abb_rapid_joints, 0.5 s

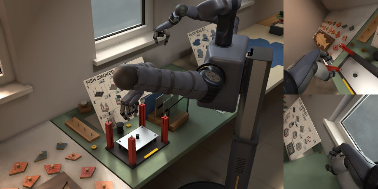R joints 81 93 -63 123 86 -70 23, 440 -380 331, 0 0 -100, 98 17 0, 22, tips 15 28 125, 24 65 125, 6 66 126, -10 40 66, -22 39 60. L joints 113 38 -120 133 77 -100 140, 396 217 216, -13 8 -99, -63 -78 2, 25, tips 15 -28 124, 23 -68 126, 7 -67 125, -10 -40 66, -22 -39 59. Torso joints 757. Base. Camera -74 1307 1062, 30 -79 -53, -94 -35 -1
T_ROB_R: MoveAbsJ [80.8,92.6,-63.2,123.4,86.0,-69.9,22.9], vmax, fine, tool0;
T_ROB_R: g_MoveTo 22.0;
T_ROB_R: Set_thumb [15.0,28.4,124.6];
T_ROB_R: Set_index [23.7,65.2,125.5];
T_ROB_R: Set_middle [5.9,65.6,125.5];
T_ROB_R: Set_ring [-10.0,39.7,66.2];
T_ROB_R: Set_little [-21.5,39.2,59.7];
T_ROB_L: MoveAbsJ [112.7,38.2,-119.5,133.4,76.9,-100.5,140.0], vmax, fine, tool0;
T_ROB_L: g_MoveTo 24.8;
T_ROB_L: Set_thumb [15.2,-27.8,124.2];
T_ROB_L: Set_index [23.5,-68.5,125.6];
T_ROB_L: Set_middle [6.6,-66.7,125.3];
T_ROB_L: Set_ring [-9.8,-40.1,66.0];
T_ROB_L: Set_little [-21.5,-39.1,59.5];
Set_torso [756.8];
Set_base [0.0,0.0,0.0];

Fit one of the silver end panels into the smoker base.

T_ROB_R: MoveAbsJ [80.9,92.7,-63.1,123.4,86.2,-69.9,22.8], vmax, fine, tool0;
T_ROB_R: Set_thumb [15.2,28.4,124.6];
T_ROB_R: Set_index [23.7,66.0,125.7];
T_ROB_R: Set_middle [5.8,65.4,125.5];
T_ROB_R: Set_ring [-10.0,39.7,66.4];
T_ROB_R: Set_little [-21.1,39.3,58.8];
T_ROB_L: MoveAbsJ [110.2,17.6,-111.9,130.3,72.2,-96.0,134.3], vmax, fine, tool0;
T_ROB_L: g_MoveTo 27.2;
T_ROB_L: Set_thumb [15.2,-25.5,123.9];
T_ROB_L: Set_index [23.6,-67.7,125.2];
T_ROB_L: Set_middle [6.6,-68.3,124.9];
T_ROB_L: Set_ring [-9.8,-39.9,66.5];
T_ROB_L: Set_little [-21.4,-39.2,59.9];
